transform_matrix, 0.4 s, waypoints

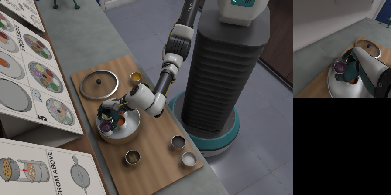R 618 -414 92, 43 -20 -88, -41 -91 0, 39, tips 15 10 124, 15 84 126, 6 44 72, -10 41 62, -22 40 56. Base. Camera 1003 -101 886, -56 -20 -80, -31 95 -2
matrix: 0.806 -0.412 0.426 0.618 -0.362 -0.911 -0.196 -0.414 0.469 0.004 -0.883 0.092; gripper: 0.039; thumb: 0.015 0.010 0.124; index: 0.015 0.084 0.126; middle: 0.006 0.044 0.072; ring: -0.010 0.041 0.062; little: -0.022 0.040 0.056
base: 0.000 0.000 0.000

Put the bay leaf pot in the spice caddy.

matrix: 0.882 0.013 0.472 0.664 0.013 -1.000 0.005 -0.338 0.472 0.002 -0.882 0.105; index: 0.015 0.085 0.126; middle: 0.006 0.044 0.073; ring: -0.010 0.041 0.065; little: -0.021 0.039 0.059
